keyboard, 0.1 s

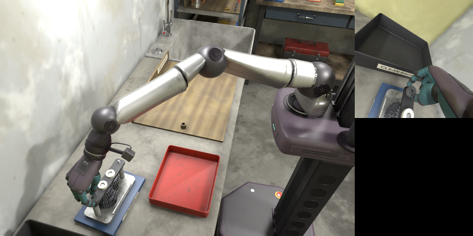R -233 706 424, 0 100 0, -59 0 -81, 1, tips 2 35 125, 29 58 125, 7 45 69, -10 41 62, -22 41 56. Base. Camera 1697, 1 68 73, 100 -1 0

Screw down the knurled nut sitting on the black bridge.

> x1 thumb 2 0 -1 index -1 0 -1
